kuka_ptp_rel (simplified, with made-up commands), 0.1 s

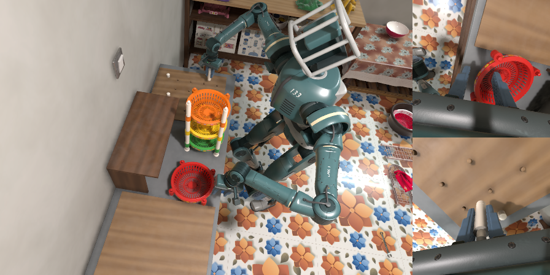R joints 71 96 -92 117 82 -71 -24, 303 -452 89, -1 0 -100, 72 -70 -1, 19. L joints 82 65 -92 112 -104 70 -59, 460 278 128, 23 -7 -97, 92 -32 24, 40. Torso joints 341. Base. Camera 714 675 1219, -20 -52 -83, -96 25 8

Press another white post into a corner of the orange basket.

R: PTP_REL {A1 1.01, A2 -0.97, A3 2.09, A4 2.91, A5 0.72, A6 -3.10, A7 3.66}
R: GRIP(0.0)
